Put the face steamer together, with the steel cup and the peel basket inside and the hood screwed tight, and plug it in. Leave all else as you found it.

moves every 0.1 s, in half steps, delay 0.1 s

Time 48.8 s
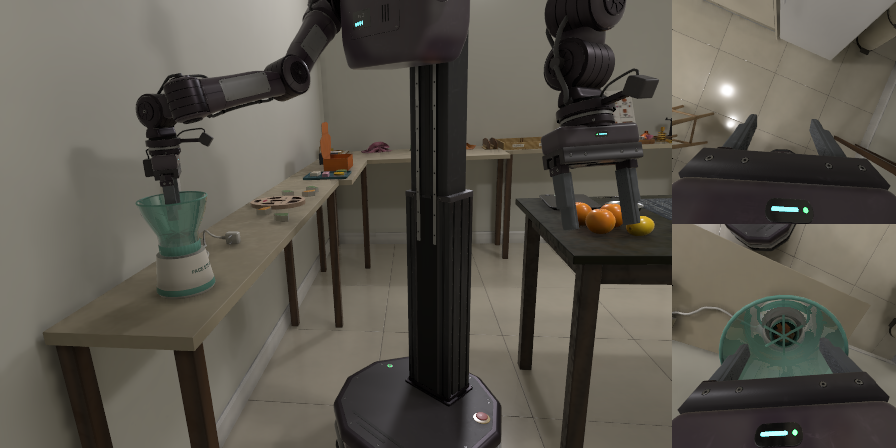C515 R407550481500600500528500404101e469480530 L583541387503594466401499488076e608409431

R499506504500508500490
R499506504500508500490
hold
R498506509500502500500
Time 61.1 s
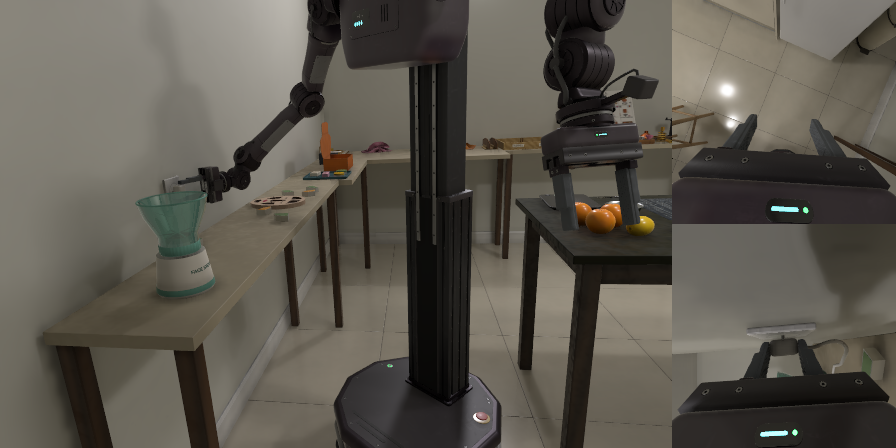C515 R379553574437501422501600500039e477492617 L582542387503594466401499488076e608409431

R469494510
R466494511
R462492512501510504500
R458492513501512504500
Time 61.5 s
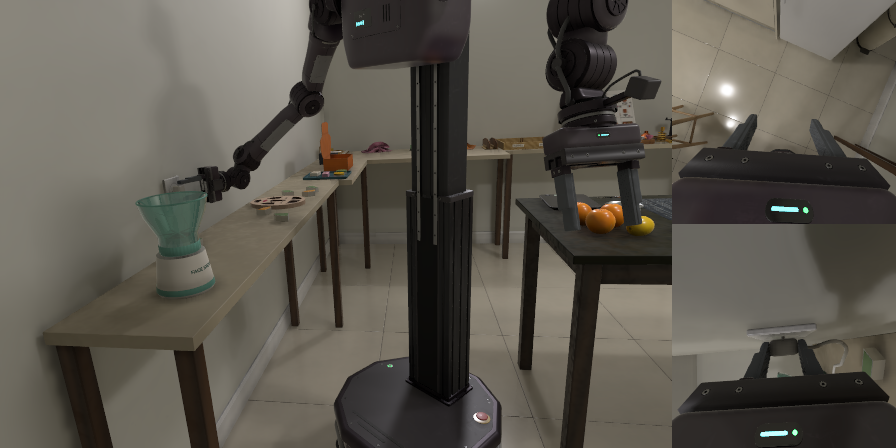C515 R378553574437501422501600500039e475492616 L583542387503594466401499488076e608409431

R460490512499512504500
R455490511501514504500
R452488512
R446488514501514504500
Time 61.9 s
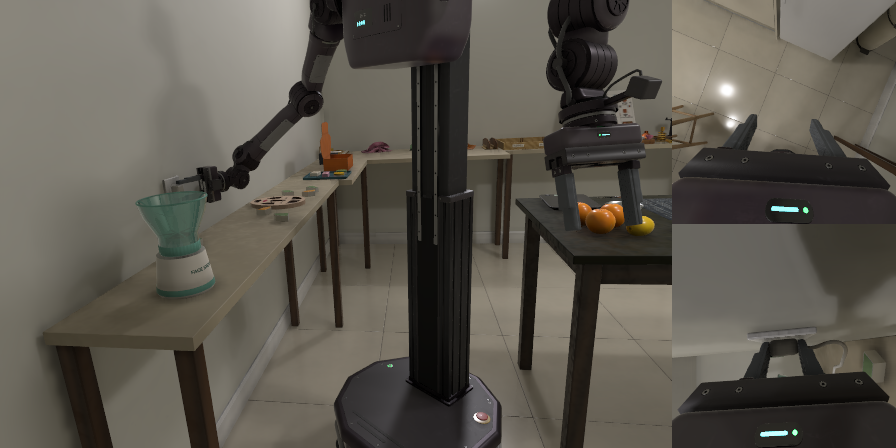C515 R377553574436501423502600500039e475492615 L583542387503594466401499488076e608409431

R490506502500500500500
hold
hold
R491506504
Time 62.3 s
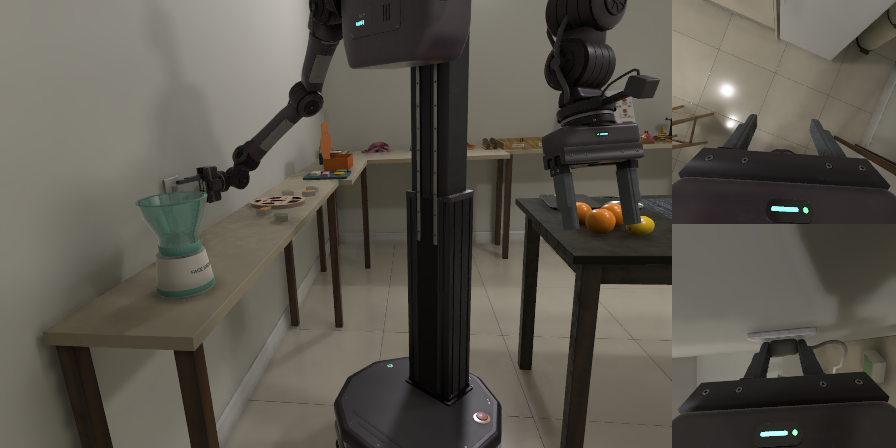C515 R377553574436501423502600500039e475492616 L582541387503594466401499488076e608408431

hold
hold
R497502503500500500500
hold
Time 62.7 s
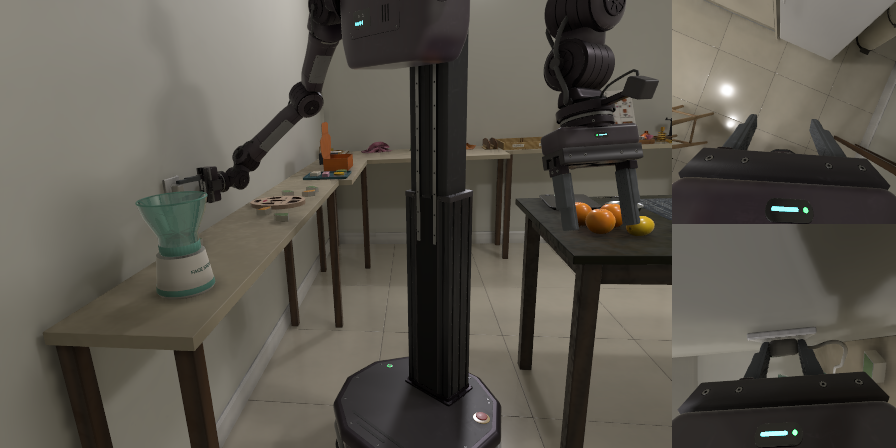C515 R377553574436501423501600500039e475492616 L582542387503594466401499488076e608409431

hold
hold
R500500502
hold
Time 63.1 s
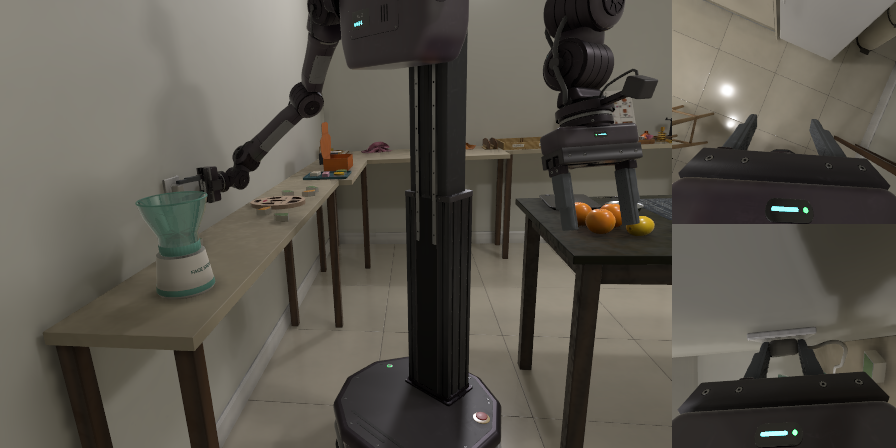C515 R377553574436501423501600500039e476492616 L582542387504594466401499488076e608409431

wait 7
R500500502500500500523
hold
hold
hold
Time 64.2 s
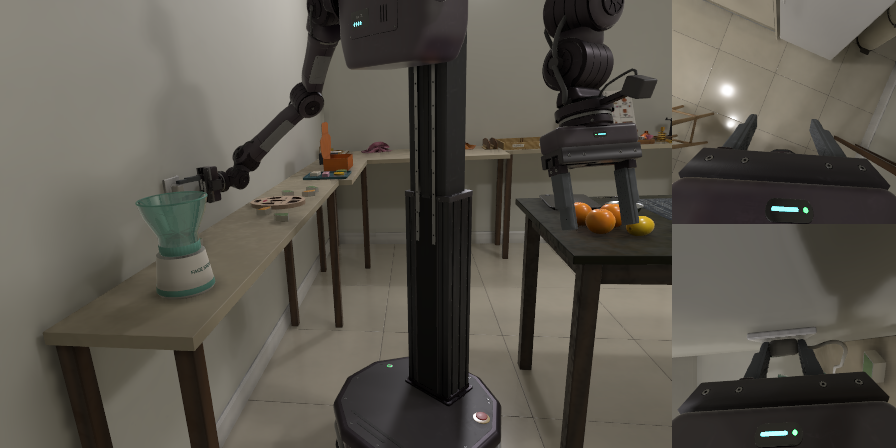C515 R377553574436501423502600500039e477492616 L582541387504594466401499488076e608409431

hold
hold
R506500507
R515502517500502500500
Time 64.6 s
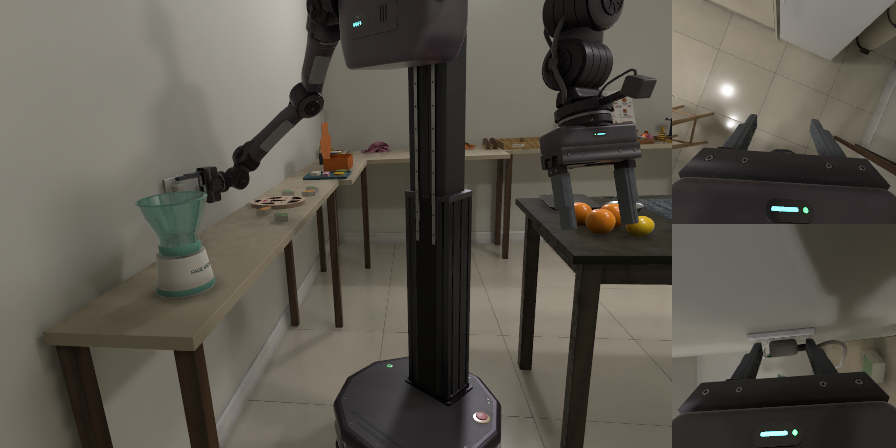C515 R377553574436501423502600500062e477492616 L582541387504594466401499488076e608409431

R532504527
R555502538
R576498541500500500500
R591498533
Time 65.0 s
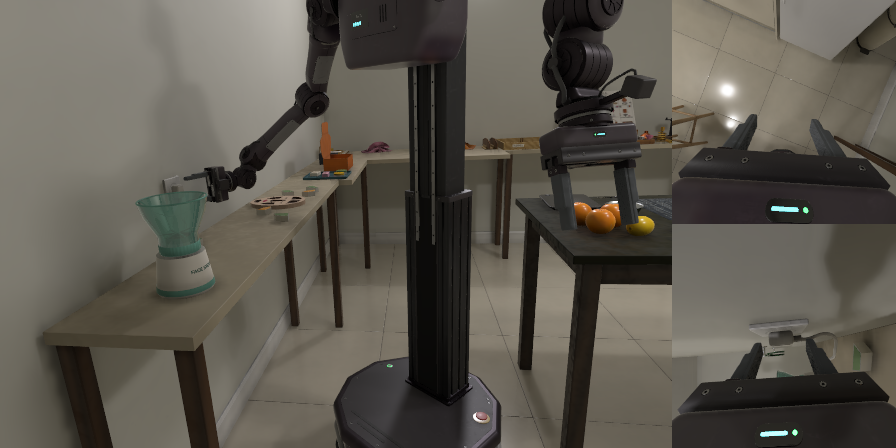C515 R384554580436501423502600500062e483492620 L582541387504594466401499488076e608409431

R587498519
R565498511
R536498505
R513500503
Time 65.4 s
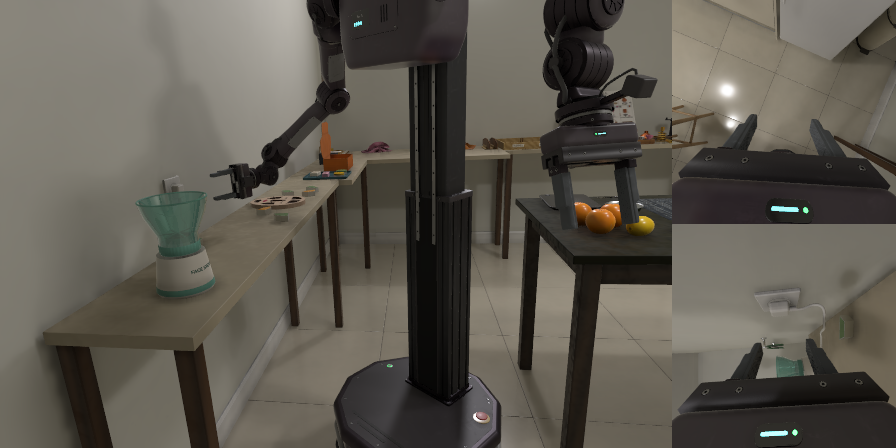C515 R402554585436502424502600501062e499491625 L582541387504594466401499488076e608409431

hold
hold
hold
hold
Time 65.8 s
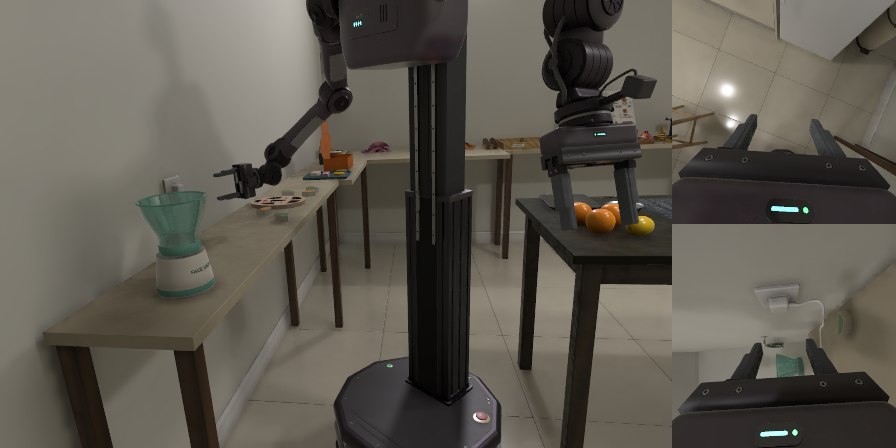C515 R403554585436502423502600500062e500491625 L582542387504594466401499488076e608409431

hold
hold
hold
hold
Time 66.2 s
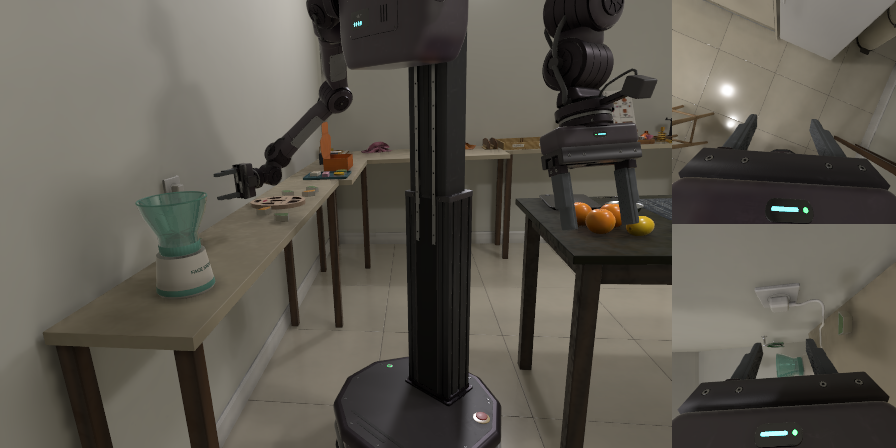C515 R403554585436501423502600500062e500491625 L582541387504594466401499488076e608409431

hold
hold
hold
hold
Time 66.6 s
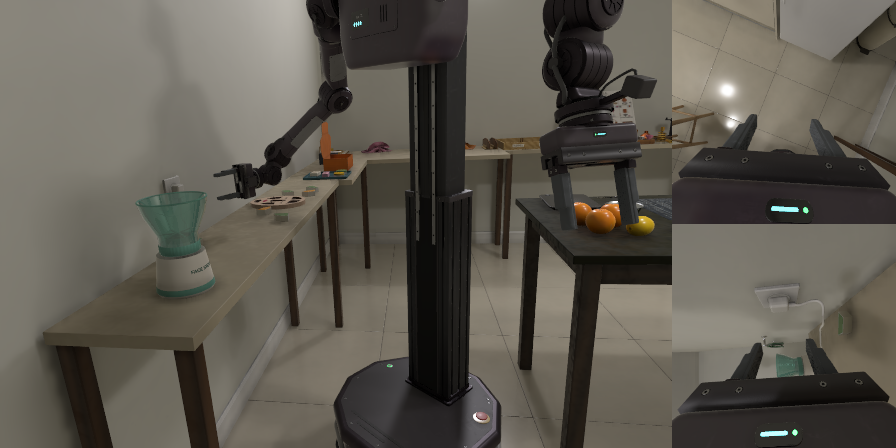C515 R403554585436502423502600500062e500491625 L582541387504594466401499488076e608409431

hold
hold
hold
hold
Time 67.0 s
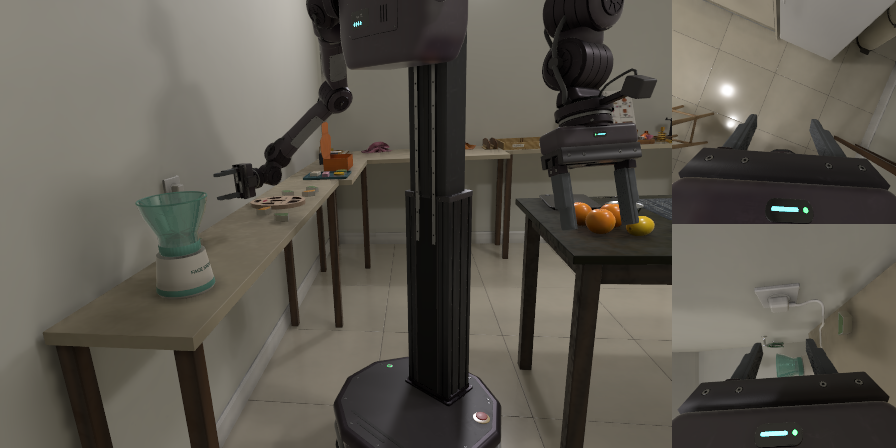C515 R403554585436501423502600500062e500491625 L582541387504594466401499488076e608409431

done
